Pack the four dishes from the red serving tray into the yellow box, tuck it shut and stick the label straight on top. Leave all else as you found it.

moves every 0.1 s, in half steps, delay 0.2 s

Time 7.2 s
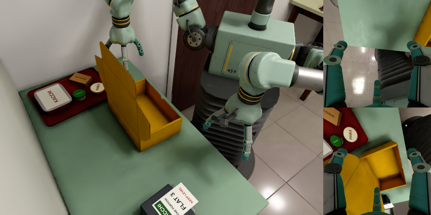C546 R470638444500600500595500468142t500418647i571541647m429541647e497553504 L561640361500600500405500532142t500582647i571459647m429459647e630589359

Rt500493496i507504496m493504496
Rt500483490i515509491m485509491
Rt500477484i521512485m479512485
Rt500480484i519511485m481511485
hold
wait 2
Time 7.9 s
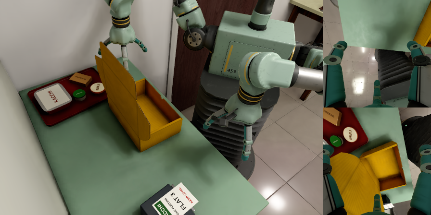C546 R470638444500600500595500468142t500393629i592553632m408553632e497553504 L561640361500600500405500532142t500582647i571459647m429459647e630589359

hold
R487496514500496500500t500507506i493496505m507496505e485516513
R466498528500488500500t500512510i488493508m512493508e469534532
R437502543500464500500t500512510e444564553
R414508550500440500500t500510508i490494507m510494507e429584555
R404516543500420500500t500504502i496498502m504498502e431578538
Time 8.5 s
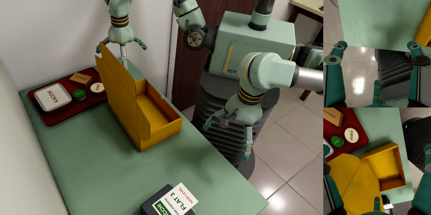C546 R467638447501600500596500472142t500400634i587550635m413550635e493558509 L561641361500600500405500532142t500582647i571459647m429459647e630589359

R405520532499410502500t500502501i499499501m501499501
R413520520499404502500t500502501i498499501m502499501
R421518513501400503500t500508504i490494505m510494505
R426518511501400503500t500499500i501500500m499500500
R428520507501400503500t500504502i494497504m506497504
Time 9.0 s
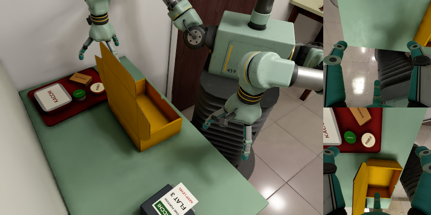C546 R447642454501600499595499531142t500407640i581547639m419547639e481571514 L560640361500600500405500532142t500582647i571459647m429459647e631589359

R428524503500400500500t500497499i504502499m496502499
R427526496500400500500t500503502i497499502m503499502
R423528485499400502500t500509504i489494505m511494505
R420532477499400502500t500498499i502501499m498501499
R415536468499400502500
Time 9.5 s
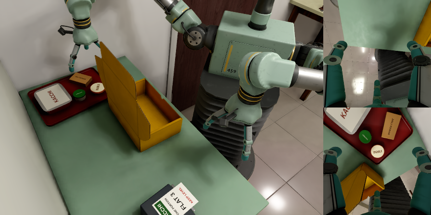C546 R431647454501600500549499587142t500410642i578545641m422545642e472577508 L561640361500600500405500532142t500582647i571459647m429459647e631589359

R414540463499400502500
R412544457499404502500
R410546452499408502500
R413542454499422502500
R421538457499436502500
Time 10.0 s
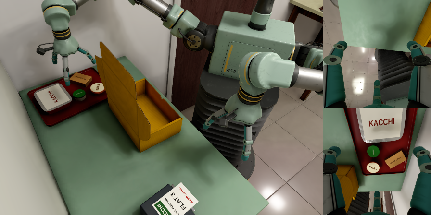C546 R412656446501600500479500598142t500408640i580546640m420546640e461588492 L561640361500600500405500532142t500582647i571459647m429459647e631589359

R428536461499446502500
R437532465499458502500
R447526468499470502500
R464518478
R482508487497492501500
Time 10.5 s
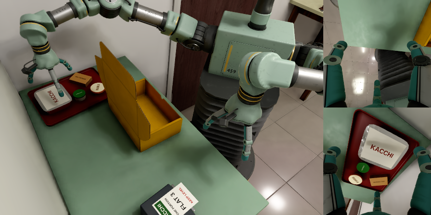C546 R395665437501600501440500580142t500408640i580546640m420546640e456599470 L561640361500600500405500532142t500582647i571459647m429459647e631589359

hold
hold
R505496503
hold
hold
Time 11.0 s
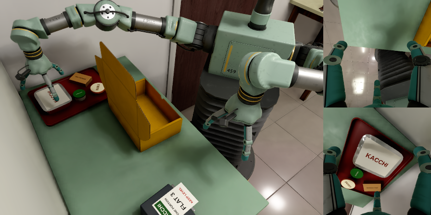C546 R391667434501600500436501577142t500408640i580546640m420546640e455603464 L561640361500600500405500532142t500582647i571459647m429459647e631589359

L502498501
R507496503
hold
hold
R507498503
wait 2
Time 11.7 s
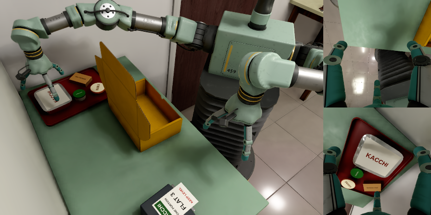C546 R391667434500600500436500577142t500408640i580546640m420546640e455602465 L561640361500600500405500532142t500582647i571459647m429459647e631589359

hold
R505512503
R507530503
R509550504
R509562504
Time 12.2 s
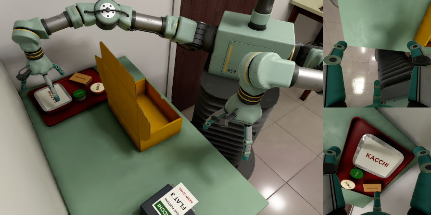C546 R392669434500600500436500577142t500408640i580546640m420546640e455603466 L561640361500600500405500532142t500582647i571459647m429459647e631589359

R508564506
R506560505
R505548503
R505536503
R505520503
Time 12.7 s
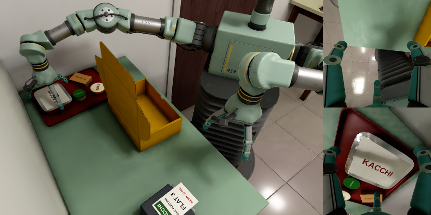C546 R392682435501600500436500577142t500408640i580546640m420546640e454608467 L560640361500600500405500532142t500582647i571459647m429459647e631589359

R505508503
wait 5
R504494500
hold
hold
hold
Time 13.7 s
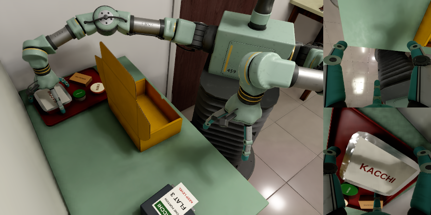C546 R392686435500600500436500577142t500408640i580546640m420546640e453610467 L561640361500600500405500532142t500582647i571459647m429459647e631589359

Rt500505503i497498502m503498502
Rt500513506i490494506m510494506
hold
Rt500509503i491495504m509495504
Rt500504501i492496502m508496502
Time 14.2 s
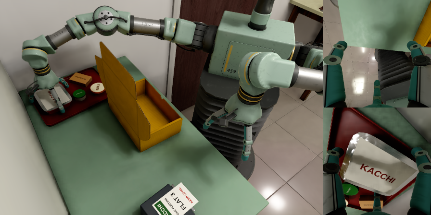C546 R392685435500600500436500577142t500418645i573542645m427542645e453610467 L561640361500600500405500532142t500582647i571459647m429459647e631589359

Ri488493501m512493501
Rt500503501i499500501m501500501
Rt500496500i497499502m503499502
Rt500500501i491496503m509496503
Rt500505502i483490504m517490504
R504494502t500509503
R504476502i485493503
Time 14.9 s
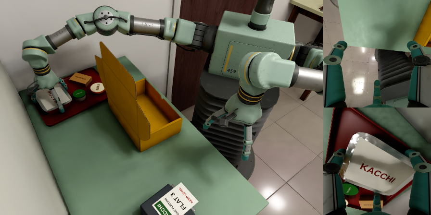C546 R392685435500600500436500577138t500419647i566536647m434536647e453610467 L561640361500600500405500532142t500582647i571459647m429459647e631589359

R505454503t500508502
R514426511
R525408526i488494503
R540414541i488494503
R550432553
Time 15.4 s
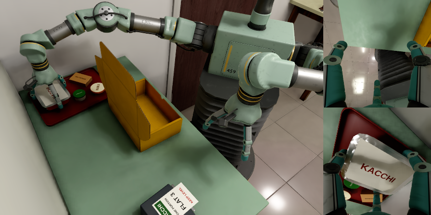C546 R393676436500600500436500577132t500423647i563535647m436535647e454603471 L560640361500600500405500532142t500582647i571459647m429459647e631589359

R555450560502498501500e524444583
R560458564e530444581
R566460570500496500500e537444584
R571462574
R582464584500496500500
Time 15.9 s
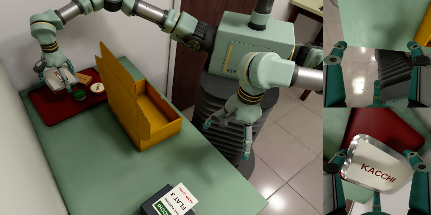C546 R404665448500600500435500576132t500423647i563534648m436535648e460591491 L560640361500600500405500532142t500582647i571459647m429459647e631589359

R595462593
R611458591501494498500m512493503
R624454584501494498500
R634452562501494498500
R641450539501494498500
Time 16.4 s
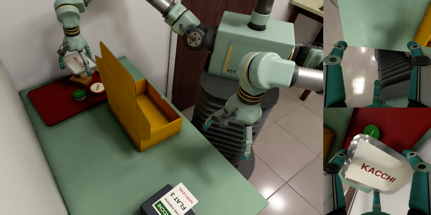C546 R424658467500600500432500574132t500423647i563534648m436534648e475578513 L561640361500600500405500532142t500582647i571459647m429459647e631589359

R645456508501494498500
R648464483501494498500e554484548
R643480456501492498500t500506502i489493503m511495503e524506534
R635496436500492500500e495512511
R622510417500494500500
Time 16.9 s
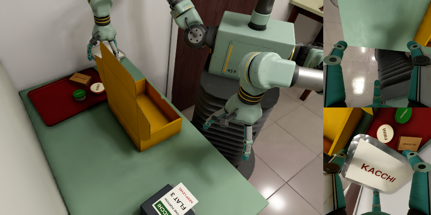C546 R454650468500600500429500571131t500423647i563534648m436533648e490571526 L561640361500600500405500532142t500582647i571459647m429459647e631589359

R612518401500494500500
R601524387
R590528377498494499500
R576530375
R563528375498496499500
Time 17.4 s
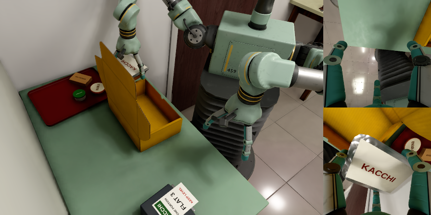C546 R477655448499600501426499568131t500423648i564532648m436533648e480571514 L561640361500600500405500532142t500582647i571459647m429459647e630589359

R549524390i489496502m512495502
R535518413
R522510446497500496500
R511504472
hold
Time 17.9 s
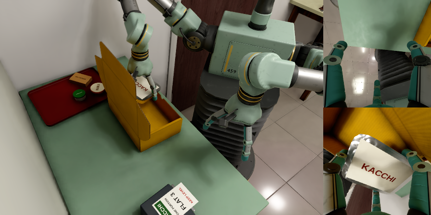C546 R487660427499600501425499566131t500423648i564532648m437533648e471571488 L561641361500600500405500532142t500582647i571459647m429459647e630589359

hold
R502496501
hold
R502500501
R504514497
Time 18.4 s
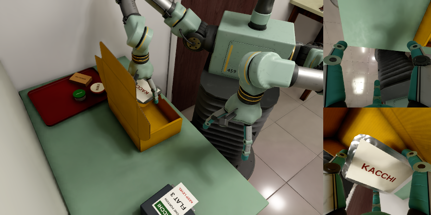C546 R488660426501600500425500566131t500423648i564532648m437533648e470572487 L560640361500600500405500532142t500582647i571459647m429459647e630589359

R506534496499498502500
R505558498
R504576500
R502584501500500500500
R504578502
